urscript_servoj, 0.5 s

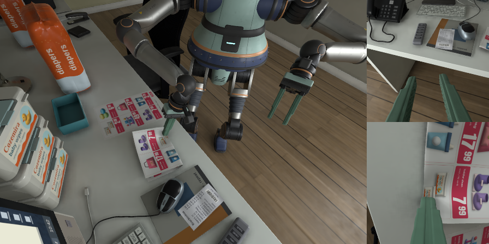R joints 78 31 -97 90 -117 86 31, 497 -196 16, 18 -27 -95, 52 -79 33, 0. L joints 65 62 -68 131 -139 61 52, 492 167 189, 74 -29 -61, -37 -93 -1, 35. Torso joints 279. Camera 944 -69 645, -63 -8 -77, -18 98 4
servoj([1.3602, 0.5444, -1.6977, 1.5776, -2.0503, 1.4953, 0.5338]) # right
rq_move(255) # right
servoj([1.1346, 1.0783, -1.1946, 2.2815, -2.4188, 1.0686, 0.9089]) # left
rq_move(143) # left
set_torso([0.279])

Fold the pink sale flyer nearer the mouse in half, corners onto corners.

servoj([1.3608, 0.5493, -1.6964, 1.5803, -2.0455, 1.4913, 0.5288]) # right
servoj([1.1372, 1.0772, -1.1938, 2.2807, -2.4155, 1.0705, 0.9076]) # left
